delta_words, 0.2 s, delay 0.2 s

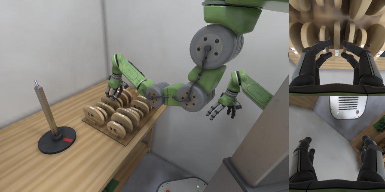R 510 506 641, 0 100 0, -98 0 -19, 126, tips 18 -74 147, 18 74 147, -18 74 147, -18 -74 147. L -164 489 754, -17 98 10, -51 0 -86, 25, tips 18 20 147, 18 -21 147, -18 -20 146, -18 20 146. Base. Camera 637, 4 53 85, 100 -8 0

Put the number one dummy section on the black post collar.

R tipaway 0 L right 3 down 16 near 2 tipaway 0t500500499i500500500m500500500r500500500 B500500500
